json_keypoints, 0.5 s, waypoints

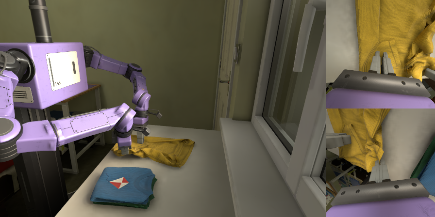R 424 -94 809, -16 37 -91, 37 -83 -41, 3. L 445 60 778, 0 -17 -99, 0 -99 17, 10. Base. Camera 723 -786 1258, -18 93 -33, 98 20 1
{"right": {"points": [444.1, -138.8, 919.0, 420.1, -84.5, 814.1, 428.6, -103.5, 804.8]}, "left": {"points": [444.2, 80.8, 896.5, 444.7, 45.5, 780.9, 444.8, 74.7, 775.7]}, "base": [0.0, 0.0, 0.000]}

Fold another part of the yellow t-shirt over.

{"right": {"points": [446.5, -159.9, 917.7, 416.6, -105.5, 814.5, 425.3, -121.2, 805.7]}, "left": {"points": [444.6, 80.9, 893.3, 444.9, 45.5, 777.7, 444.9, 74.8, 772.6]}}
